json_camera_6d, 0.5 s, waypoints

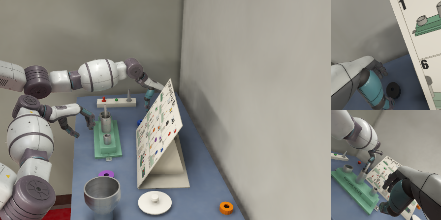R -340 79 1494, 38 71 60, 80 -57 17, 42, tips 21 27 153, 34 89 155, 9 90 155. L -45 -14 1868, -2 90 44, -90 18 -40, 75, tips 21 -11 153, 33 -105 154, 9 -106 154. Base. Camera 914, 3 -89 -45
{"right": {"position": [-0.340, 0.079, 1.494], "rotation": [-0.463, -0.412, 0.785, 0.802, -0.572, 0.173], "gripper": 0.042, "thumb": [0.021, 0.027, 0.153], "index": [0.034, 0.089, 0.155], "middle": [0.009, 0.090, 0.155]}, "left": {"position": [-0.045, -0.014, 1.868], "rotation": [0.443, 0.405, -0.800, -0.896, 0.185, -0.403], "gripper": 0.075, "thumb": [0.021, -0.011, 0.153], "index": [0.033, -0.105, 0.154], "middle": [0.009, -0.106, 0.154]}, "base": [0.000, 0.000, 0.000]}

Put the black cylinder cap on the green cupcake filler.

{"right": {"position": [-0.341, 0.079, 1.494], "rotation": [-0.464, -0.411, 0.785, 0.802, -0.570, 0.176], "gripper": 0.042, "thumb": [0.021, 0.027, 0.153], "index": [0.034, 0.089, 0.155], "middle": [0.009, 0.090, 0.155]}, "left": {"position": [-0.043, -0.011, 1.871], "rotation": [0.459, 0.411, -0.788, -0.888, 0.186, -0.420], "gripper": 0.076, "thumb": [0.021, -0.011, 0.153], "index": [0.033, -0.105, 0.154], "middle": [0.009, -0.106, 0.154]}, "base": [0.000, 0.000, 0.000]}
